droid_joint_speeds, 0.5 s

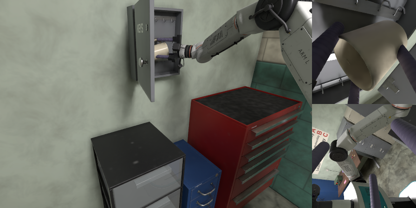R joints 136 65 89 99 140 71 -43, 494 -144 658, 18 95 -25, 96 -23 -18, 116. L joints 143 -8 11 78 -97 -61 -8, 880 226 475, 84 55 0, -47 72 -51, 91. Torso joints 773. Camera 67 718 564, 79 -46 -40, -50 -86 0

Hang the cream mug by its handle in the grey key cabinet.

[0.00, 0.00, 0.00, 0.00, 0.00, 0.00, 0.00, 0.00, -0.03, -0.01, -0.01, -0.01, -0.01, 0.00, 0.03, 0.30, 0.000]
